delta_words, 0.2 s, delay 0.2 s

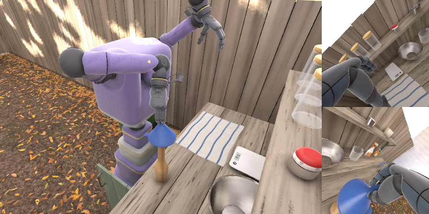R 2 421 517, -2 100 -2, -11 -2 -99, 10, tips 17 26 106, 26 52 107, 7 52 107. L 220 223 803, 0 100 0, -81 0 58, 83, tips 17 11 104, 26 -92 107, 7 -92 107. Camera 1685, 0 58 81, 100 0 0

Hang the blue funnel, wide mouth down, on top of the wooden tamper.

R right 1 down 1 tipaway 0 open 19t500492499i500511499m500511499 L right 0
